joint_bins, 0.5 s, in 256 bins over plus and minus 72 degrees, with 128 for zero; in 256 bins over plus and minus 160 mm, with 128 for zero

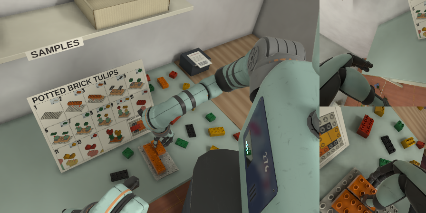R joints 7 43 -38 109 82 -126 -130, 276 -280 798, 28 21 -94, -75 -57 -35, 22, tips 12 22 104, 20 56 105, 5 56 105. L joints 40 37 -39 135 82 -142 121, 386 123 1060, 0 0 -100, -100 0 0, 81, tips 13 10 103, 18 -89 104, 3 -90 105. Torso joints 356. Base. Camera 226 253 1630, 7 -66 -75, -99 -16 4

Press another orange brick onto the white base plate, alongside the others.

127 126 129 125 125 129 125 23 128 128 128 128 128 128 128 128 128 128 128 128 128 128 128 128 255 128 128 128 128 128 128 128 128 128 128 128 128 128
